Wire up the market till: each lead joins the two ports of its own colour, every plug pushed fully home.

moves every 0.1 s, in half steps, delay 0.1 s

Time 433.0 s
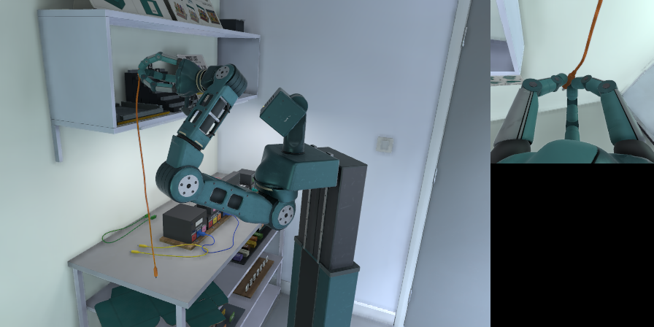C518 R433515490401485506498475403005t500482653i506504648m493504649e463575446

R492484606514526502500i488491490m512490490
R492486606512524500500i488491490m512490490
R492488606512522498500i488491490m512490490
R494490606512522494500i488491490m511490490
R494494606508520490500i488491490m511490490
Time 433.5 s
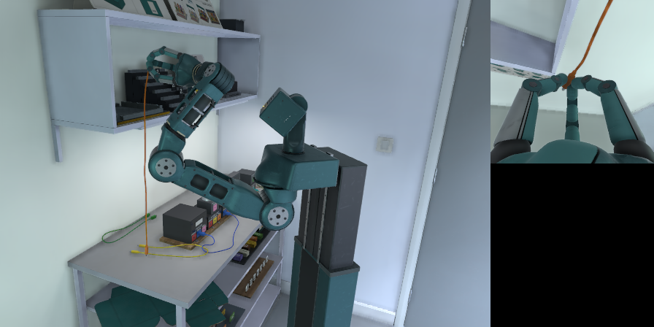C518 R431511520405483526476488404005t500482653i506504648m493504649e448575479

R494500606506520486500i488491491m511490491
R496508606504518482500i488491491m511490491
R496518604502516480500i488491491m511490491
R496536598502516478500i488491491m511490491
R497556586500516476500i488491491m511490491
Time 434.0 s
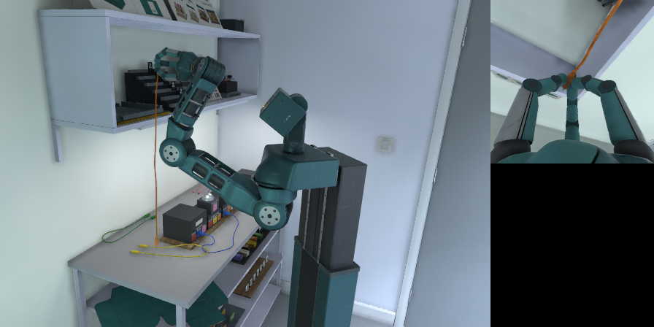C518 R429515552410498543457499410005t500482653i506504648m493504649e450577519

R493574562498514476500t500522488i488491490m511490490
R493588540498512474500i488491490m511489490
R498600524498512474500i488491491m511489491
R504596514498512476500m514492490
R506566504500508484500
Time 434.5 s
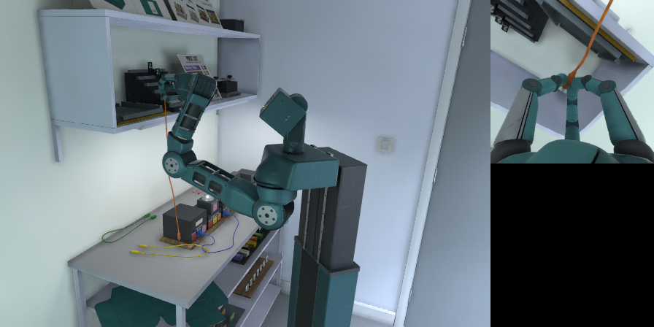C518 R428538563416518552449508415005t500482653i506504648m493504649e448589527

R506538498500504490500
R504526498498502494500
R504526498498502494500
R504526498500502494500
R502526498500504494500
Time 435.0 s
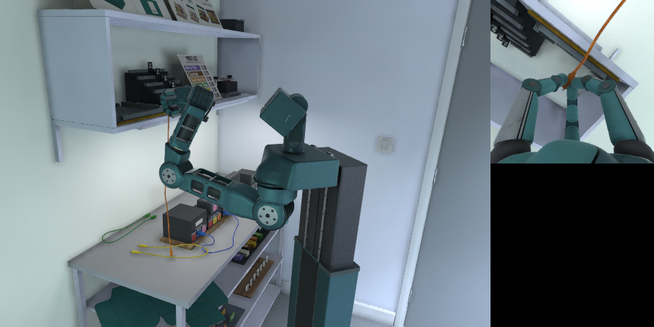C518 R430548563420525555446512416005t500482653i506504649m493504649e446598526

R502526498498504492500
R504524496498502492500
R506524496500502494500
R506526496500502494500
R506526498498502494500
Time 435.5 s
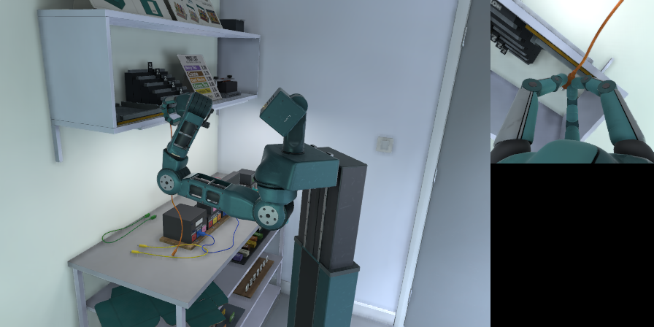C518 R431556563423530557445515418005t500482653i506504649m493504649e444602524

R506524498498502494500
R508524496500502494500
R508526496500502494500
R506526496500504494500
R508532494498504492500
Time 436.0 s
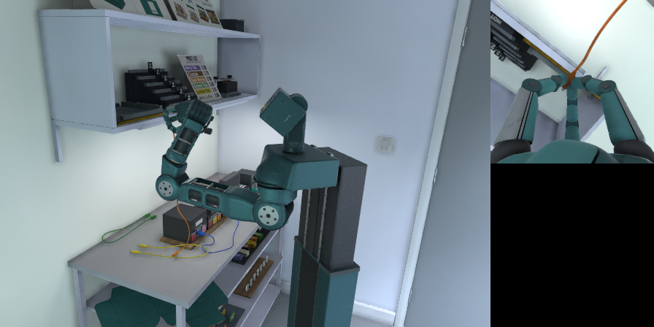C518 R433563562426534558444518419005t500482653i506504649m493504649e443607522

R520558488496504484500
R534584485496506478500
R540596483496508476500
R540598481494506476500
R536598483492506476500
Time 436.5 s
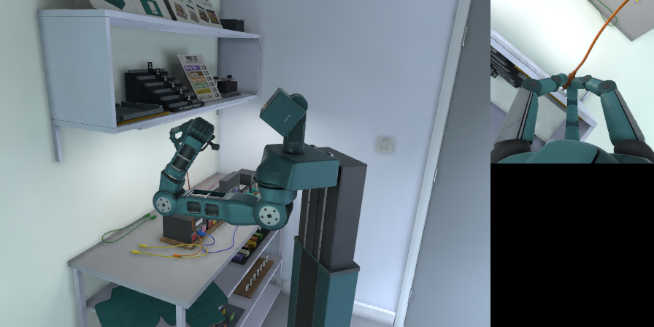C518 R441583558436548561444525421005t500482653i506504649m493504649e442619517

R532598487492506476500
R526600488492504476500
R518602490490502476500
R506604494490502476500
R494606496492500476500
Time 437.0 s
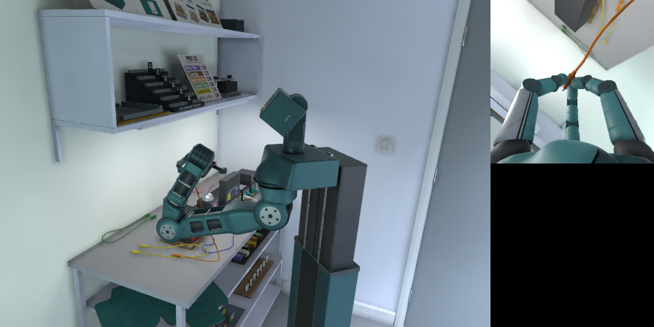C518 R449612555451565559447532421005t500482653i506504649m493504649e445640513

R482604498492500476500
R472600502490498480500
R458596503490496482500
R446592505490496482500
R434584507488494482500
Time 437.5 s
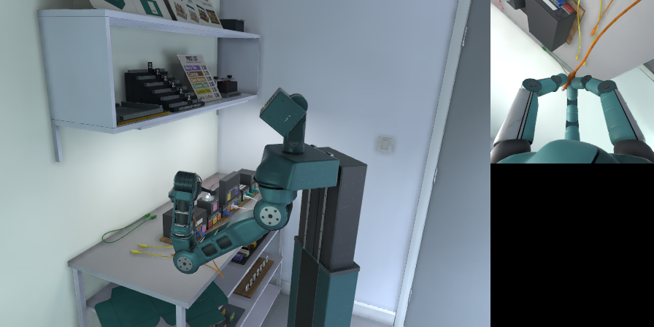C518 R440643555466579551457535417005t500482653i506504649m493504649e461669508

R426578509484494484500
R420574509482494484500
R418568511482494484500
R416566511480494486500
R424560511482494488500
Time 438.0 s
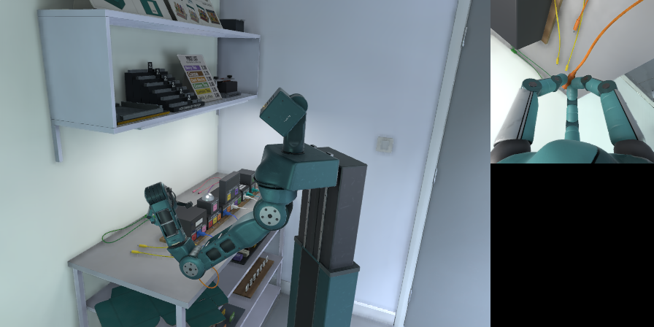C518 R421662557477590538466529411005t500483653i506504649m493504649e463671509

R456534505490496494500
R486506502
hold
hold
R500498500
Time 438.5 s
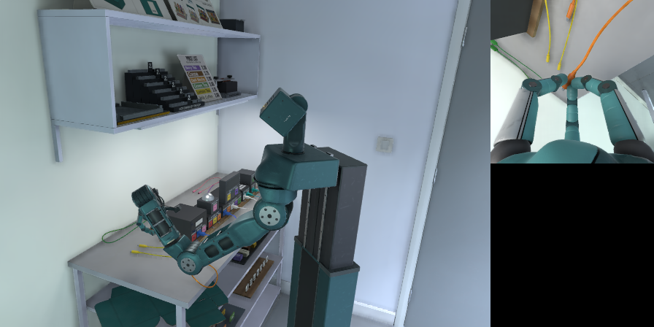C518 R413669558480593531469524408005t500483653i506504649m493504649e461668511

hold
R498500500
R498498502
hold
R500500500
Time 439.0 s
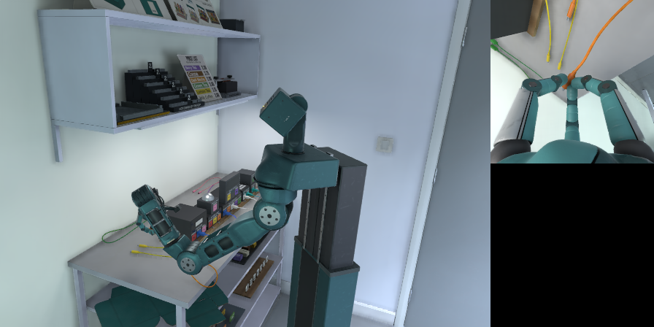C518 R413669558480593531469524408005t500483653i507504649m493504649e461668511

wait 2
R468532503490498492500
R436566509482496486500
R430584513478494484500
R438592511476494484500
R454598509478496484500
